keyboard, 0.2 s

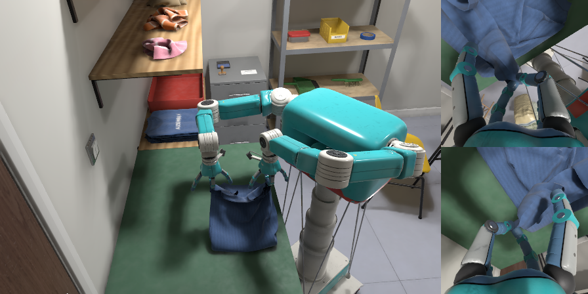R -72 916 952, 1 100 0, 22 0 -98, 0, tips 0 -9 122, 75 0 122, 0 2 120, -78 0 121. L 152 916 955, 0 100 1, -23 -1 97, 0, tips 0 12 120, 76 0 122, 0 1 118, -75 0 122. Base. Camera 1112, -3 61 79, 100 4 0

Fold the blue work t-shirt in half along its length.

R> d3 s14 q2 L> d3 r1 s7 q2 B 1 2 -1.8
